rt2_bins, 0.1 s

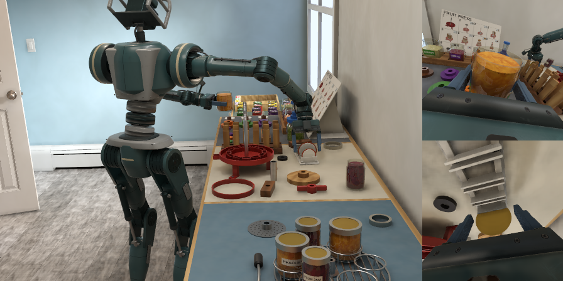R 241 -650 49, -37 -20 -91, 48 -88 0, 90. L 495 -146 167, 25 -96 -9, -97 -25 0, 81. Base. Camera -1709 -1301 699, 83 47 -28, 48 -88 -5

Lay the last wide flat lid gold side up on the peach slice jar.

0 128 128 128 128 128 128 47 128 128 128 128 128 128 90 128 128 128
